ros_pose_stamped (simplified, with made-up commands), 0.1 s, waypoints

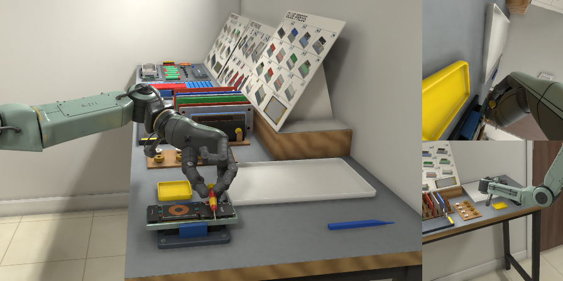R 624 -166 55, -35 -83 -44, 92 -39 0, 4, tips 20 43 149, 31 65 150, 8 66 150, -14 49 72. Base. Camera 245 -788 425, 49 80 -35, 85 -52 0
pose: {position: {x: 0.6244, y: -0.1661, z: 0.0548}, orientation: {x: 0.706, y: 0.468, z: -0.444, w: 0.292}}
gripper: {position: 0.0035}
thumb: {thumb_x: 0.0196, thumb_y: 0.0428, thumb_z: 0.1489}
index: {index_x: 0.0310, index_y: 0.0652, index_z: 0.1499}
middle: {middle_x: 0.0079, middle_y: 0.0656, middle_z: 0.1501}
ring: {ring_x: -0.0137, ring_y: 0.0495, ring_z: 0.0725}
base: {forward: 0.0000, left: 0.0000, turn_left: 0.000}

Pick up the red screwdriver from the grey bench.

pose: {position: {x: 0.6244, y: -0.1661, z: 0.0592}, orientation: {x: 0.706, y: 0.468, z: -0.444, w: 0.292}}
gripper: {position: 0.0000}
thumb: {thumb_x: 0.0195, thumb_y: 0.0471, thumb_z: 0.1475}
index: {index_x: 0.0301, index_y: 0.0624, index_z: 0.1491}
middle: {middle_x: 0.0075, middle_y: 0.0624, middle_z: 0.1488}
ring: {ring_x: -0.0137, ring_y: 0.0495, ring_z: 0.0723}
base: {forward: 0.0005, left: 0.0000, turn_left: 0.000}
